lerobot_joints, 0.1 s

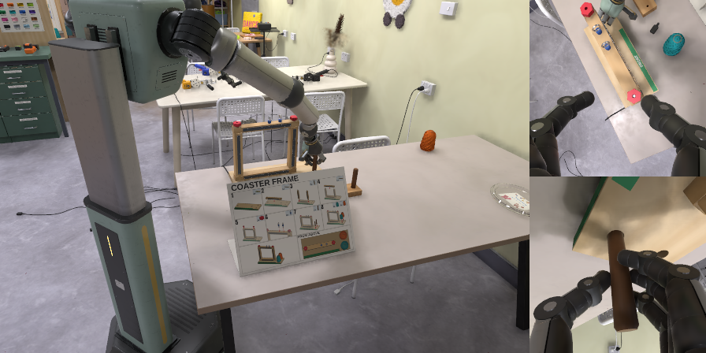R joints 52 31 -83 43 -27 -12 5, 711 -337 829, 49 2 -87, 7 100 6, 16, tips 0 -15 144, 23 9 144, 0 19 147, -23 9 144. L joints 127 14 -120 125 -39 -8 -148, 469 -65 1222, 34 -38 -86, -93 -29 -23, 48, tips 0 33 145, 23 -103 129, 0 -32 147, -23 -103 129. Torso joints 930. Base. Camera -698 -935 1594, 74 46 -49, 53 -85 1
{"right_j1.pos": 52.2, "right_j2.pos": 30.8, "right_j3.pos": -83.0, "right_j4.pos": 43.1, "right_j5.pos": -26.6, "right_j6.pos": -12.3, "right_j7.pos": 5.2, "right_grip.pos": 13, "right_thumb_x.pos": 0.0, "right_thumb_y.pos": -14.8, "right_thumb_z.pos": 144.0, "right_index_x.pos": 23.0, "right_index_y.pos": 9.1, "right_index_z.pos": 144.2, "right_middle_x.pos": 0.0, "right_middle_y.pos": 18.7, "right_middle_z.pos": 147.0, "right_ring_x.pos": -23.0, "right_ring_y.pos": 8.7, "right_ring_z.pos": 144.3, "left_j1.pos": 126.8, "left_j2.pos": 14.4, "left_j3.pos": -119.7, "left_j4.pos": 124.6, "left_j5.pos": -38.6, "left_j6.pos": -7.7, "left_j7.pos": -147.6, "left_grip.pos": 38, "left_thumb_x.pos": 0.0, "left_thumb_y.pos": 33.5, "left_thumb_z.pos": 145.0, "left_index_x.pos": 23.0, "left_index_y.pos": -102.5, "left_index_z.pos": 129.0, "left_middle_x.pos": 0.0, "left_middle_y.pos": -32.0, "left_middle_z.pos": 146.8, "left_ring_x.pos": -23.0, "left_ring_y.pos": -102.8, "left_ring_z.pos": 128.9, "t1.pos": 930.0, "forward.pos": 0.0, "left.pos": 0.0, "turn_left.pos": 0.0}

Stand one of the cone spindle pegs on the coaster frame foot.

{"right_j1.pos": 51.9, "right_j2.pos": 30.3, "right_j3.pos": -83.1, "right_j4.pos": 42.1, "right_j5.pos": -26.2, "right_j6.pos": -11.8, "right_j7.pos": 5.0, "right_grip.pos": 1, "right_thumb_x.pos": 0.0, "right_thumb_y.pos": -7.3, "right_thumb_z.pos": 140.8, "right_index_x.pos": 23.0, "right_index_y.pos": 9.0, "right_index_z.pos": 144.3, "right_middle_x.pos": 0.0, "right_middle_y.pos": 5.0, "right_middle_z.pos": 142.1, "right_ring_x.pos": -23.0, "right_ring_y.pos": 8.6, "right_ring_z.pos": 144.3, "left_j1.pos": 126.8, "left_j2.pos": 14.4, "left_j3.pos": -119.7, "left_j4.pos": 124.6, "left_j5.pos": -38.6, "left_j6.pos": -7.7, "left_j7.pos": -147.6, "left_grip.pos": 38, "left_thumb_x.pos": 0.0, "left_thumb_y.pos": 34.1, "left_thumb_z.pos": 145.3, "left_index_x.pos": 23.0, "left_index_y.pos": -102.1, "left_index_z.pos": 129.7, "left_middle_x.pos": 0.0, "left_middle_y.pos": -31.9, "left_middle_z.pos": 146.9, "left_ring_x.pos": -23.0, "left_ring_y.pos": -103.0, "left_ring_z.pos": 129.4, "t1.pos": 930.0, "forward.pos": -0.1, "left.pos": 0.0, "turn_left.pos": 0.0}
